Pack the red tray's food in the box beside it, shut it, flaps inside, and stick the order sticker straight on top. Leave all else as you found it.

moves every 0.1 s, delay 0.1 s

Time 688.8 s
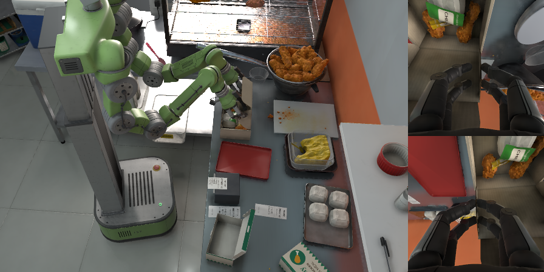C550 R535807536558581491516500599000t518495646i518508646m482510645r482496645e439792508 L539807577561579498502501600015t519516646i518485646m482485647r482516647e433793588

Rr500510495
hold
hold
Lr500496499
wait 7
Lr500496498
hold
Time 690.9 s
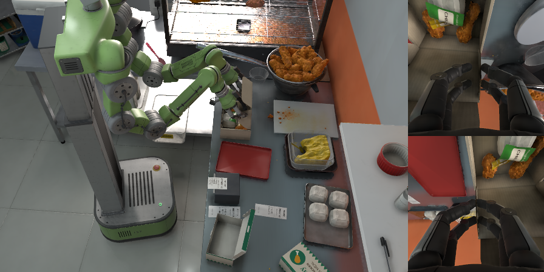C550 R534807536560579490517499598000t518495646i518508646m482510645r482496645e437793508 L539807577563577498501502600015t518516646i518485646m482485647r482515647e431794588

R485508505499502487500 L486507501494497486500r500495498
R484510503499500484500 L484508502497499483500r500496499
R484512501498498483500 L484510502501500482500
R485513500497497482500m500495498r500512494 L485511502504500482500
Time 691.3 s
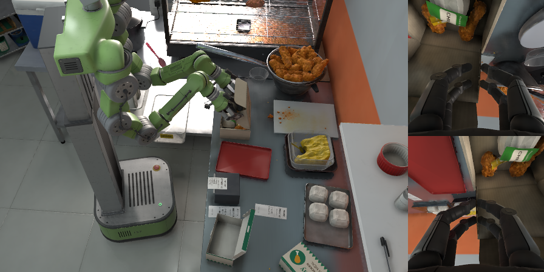C550 R529810537575565488518497598000t518495646i518508646m482509645r482496645e425798502 L534810577578562496499507600015t518516646i518485646m482485647r482514646e414801591

R486514500496496482500 L487512502506500483500r500497499
R487513500497495484500 L485512503507501484500t500499500
R492509500498496490500 L478508504506501490500
R496504500 L470506506506501497500r500498499
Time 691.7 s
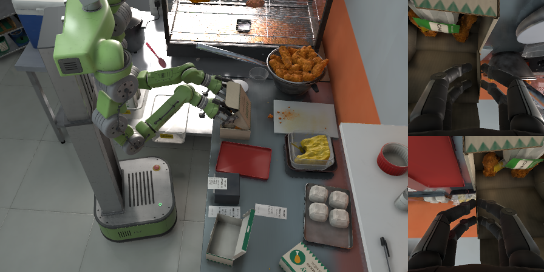C550 R525814537587548490512498599000t518495646i518508646m482509645r482496645e414801493 L527815579589546500500499600014t518515646i518485646m482485647r482514646e398804594

R498502501499499498500 L463512512508500504500
R497503501499500498500 L460522517511499507500
R496504501499500497500 L460529521512498510500r500499500
R496504500499500496500 L462528523512498512500r500502501
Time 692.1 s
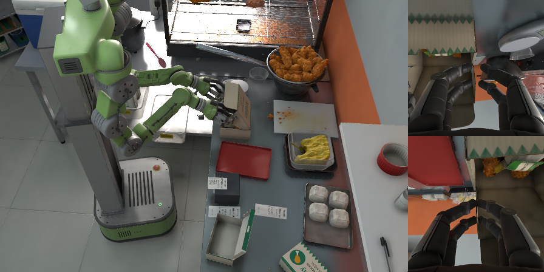C550 R524815537589544490512498599000t518495646i518508646m482509645r482496644e413801492 L512823585585553507501485599014t518515646i518485646m482485647r482512646e384802597

R496506500499500494500 L467517524511497515500
R496507500499500493500 L473502523508497516500
R496507501499500493500 L485477517503497515500
R496507500499500493500 L497457510497497513500r500501500
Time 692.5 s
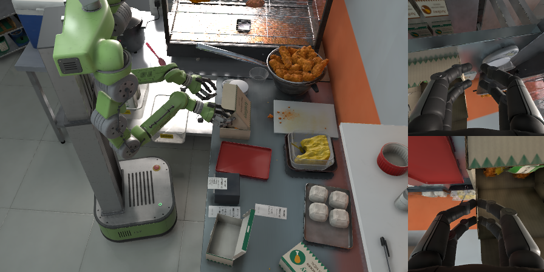C550 R523817537593536490512498599000t518495646i518508646m482510645r482496644e411802490 L500824594572568516502475597014t518515646i518485646m482485647r482514647e382801596

L507445504493497511500
R499502500 L512444500491498509500
L515443498490498508500
L518444496490498507500
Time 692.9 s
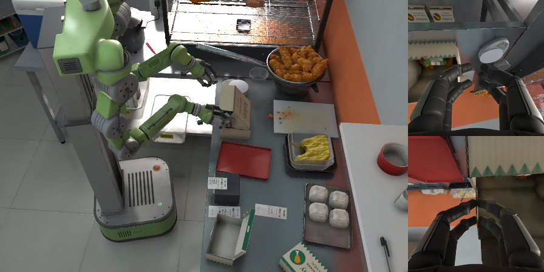C550 R522818537594533489512498599000t518495646i518508646m482510645r482496644e410802489 L504803595562578510501486599014t518515646i518485646m482485647r482515647e402798593

L522446494489499507500
L525448493488500507500
L529451491487500507500
L533456488487500508500
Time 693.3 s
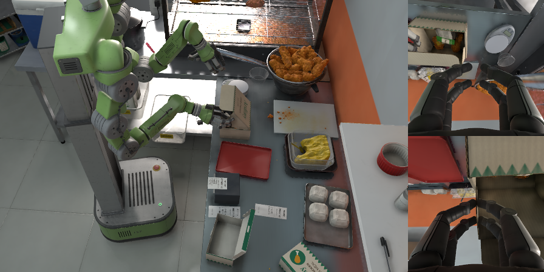C550 R522818537594533489512498599000t518495646i518508646m482510645r482496644e410802489 L513782592554584498501502600014t518515646i518485646m482485647r482515647e427785593

Re500499500 L540466484487501510500e551452503
L545479481487502511500e549456503
Re500500500 L546496477488502511500e546467501
L545510475490503510500
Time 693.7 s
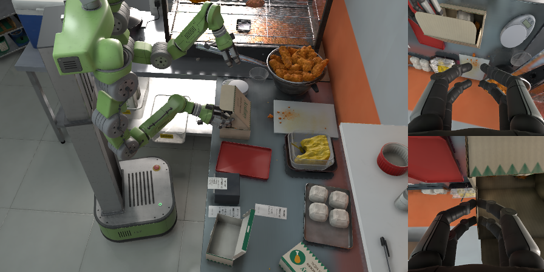C550 R522818537594533489512498599000t518495646i518508646m482510645r482496644e410801489 L531773584540590482501520598014t518515646i518485646m482485647r482515647e448767594

L540523472492504509500
L534530470493505508500
L522538467493505507500
L512541465494505505500
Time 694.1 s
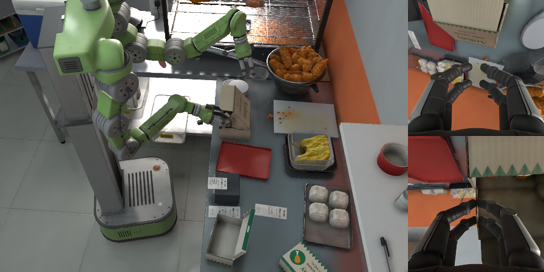C550 R522818537594533489512498599000t518495646i518508646m482510645r482496644e410802488 L545784572526592470504530595014t518515646i518485646m482485647r482515647e461764592

L500542464495505504500
Rt500505498i500492497m500495498r500508496 L491540466496505504500
Rt500502499i500497499m500498499r500503499 L486534471496504505500
Rt500499500i500501500m500501500r500499500 L486524478497503505500
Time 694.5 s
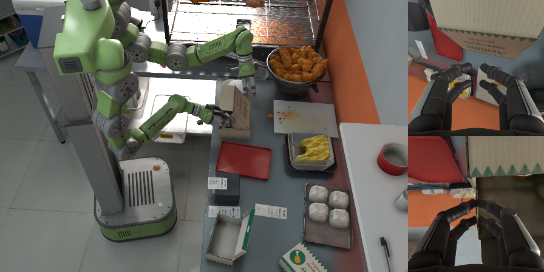C550 R522818537594533489512498599000t518494646i518508646m482510645r482496644e410802488 L543799558517591463508536593014t518515646i518485646m482485647r482515647e461770588

Rt500499500i500501500m500501500r500499500 L491513488
Rt500498500i500502500m500502500r500498500 L495506496
Rt500498500i500502500m500502500r500498500
Rt500494500i500505500m500505500r500494500 L499499501
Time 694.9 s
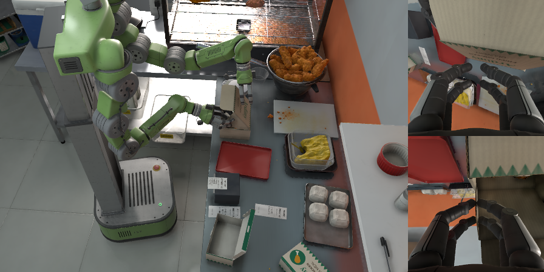C550 R523819537594533489512498599003t518492646i518510646m482512645r482493645e410802489 L541803555514591462508537592014t518515646i518485646m482485647r482515647e459772587

Rt500494500m500504501r500493501
Rr500493501
Rt500498500m500500501r500496501
Rt500499500i500501500r500498501 L499498500
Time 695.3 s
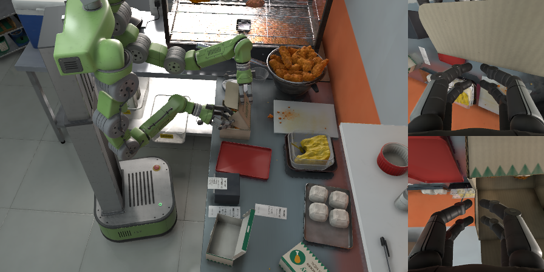C550 R523818537594533489512498599013t518486646i518514646m482516646r482486646e410802489 L541803555514591462508537592014t518515646i518485646m482485647r482515647e460772587

hold
L499499500
hold
hold
hold
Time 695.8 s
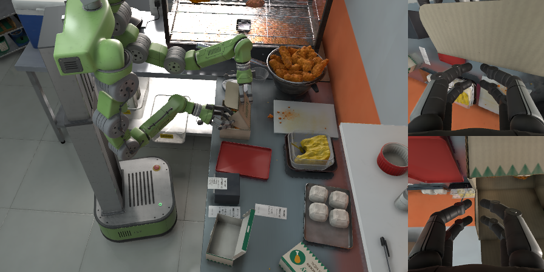C550 R523818537594533489512498599014t518485646i518515646m482515646r482485646e410802489 L541803555514591462508537592014t518515646i518485646m482485647r482515647e460772587

hold
R487497503 L495501502500501500500
R475494506500499499500 L492502503
R462494512501494498500 L490503502
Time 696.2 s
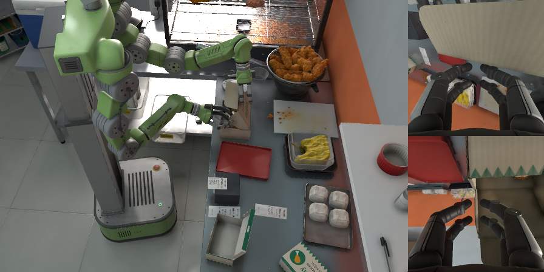C550 R518817538594532490511498599014t518485646i518515646m482515646r482485646e409802486 L539803555514591462509537592013t518514646i518485646m482485647r482515647e459773587

R455496518502489496500 L491504501
R452498525503486495500 L491505501
R457496530503484494500 L491506501t501501501
R471482529503483494500 L492506501
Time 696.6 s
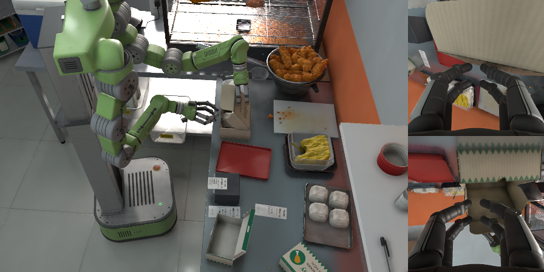C550 R500816548596527508493495600014t518485646i518515646m482515646r482485646e407799474 L536805556514591462509537592013t518515646i518485646m482485647r482515647e456775587

R487466526503482494500 L493505501
R504461523503483494500 L493505501
R517468520502485494500 L494504500
R523484515502489495500 L495503500
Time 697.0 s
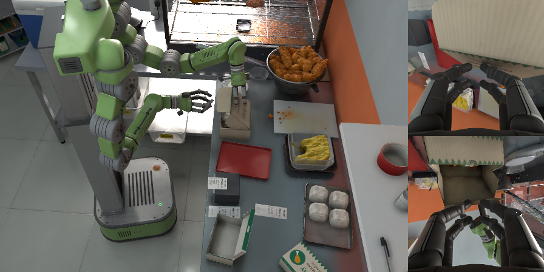C550 R500803558593519530471492595014t518485646i518515646m482515646r482485646e404798472 L534808556514591462509537592013t519515647i518485646m482485647r482515647e453777588

R523500509502493497500 L497502500
R517516503
R513524500 Lt500501500
R509523499 L498500500
